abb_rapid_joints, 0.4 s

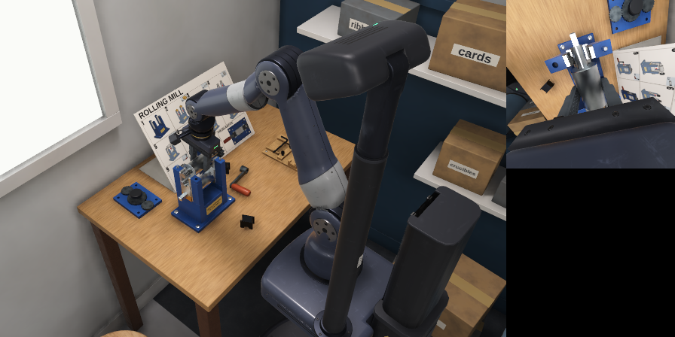R joints -3 35 88 1 49 88, 541 28 202, 13 2 -99, 99 9 13, 43. Torso joints 540. Base. Camera -315 681 1171, 51 -52 -68, -72 -69 0
MoveAbsJ [-3.1,34.9,87.8,0.6,49.5,87.7], vmax, fine, tool0;
g_MoveTo 42.5;
Set_torso [539.9];
Set_base [0.0,0.0,0.0];

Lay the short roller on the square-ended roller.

MoveAbsJ [-3.3,37.1,89.4,0.1,45.5,88.2], vmax, fine, tool0;
g_MoveTo 30.7;
Set_base [0.2,0.0,0.0];
